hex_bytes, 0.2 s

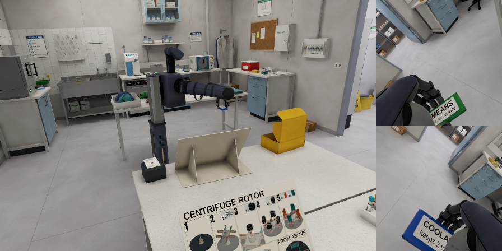R 270 553 1997, 3 100 0, 96 -3 27, 53, tips 15 15 125, 21 83 125, 4 83 125, -13 83 121, -28 79 109. L 77 554 2369, 3 100 0, -100 3 7, 32, tips 16 -25 124, 21 -72 125, 4 -71 125, -12 -71 121, -27 -69 109. Base. Camera 726, -2 34 94, 100 5 0

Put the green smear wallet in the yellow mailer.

8008008008008008009A1800800800800800800800800800800800800800800800800800800800800800D25800800800800800800800800800800800800800800800B3C7E772C
